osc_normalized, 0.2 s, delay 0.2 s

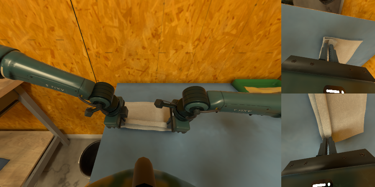R 390 -118 834, 25 12 -96, 97 -5 24, 7. L 402 89 833, 23 -15 -96, 97 -5 24, 7. Base. Camera 114 2 1246, 76 2 -65, 2 -100 0

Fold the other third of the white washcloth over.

[0.000, 0.000, -0.026, 0.000, 0.000, 0.000, 0.93, 0.004, 0.002, -0.031, 0.000, 0.000, 0.000, 0.93, 0.000, 0.000, 0.000]
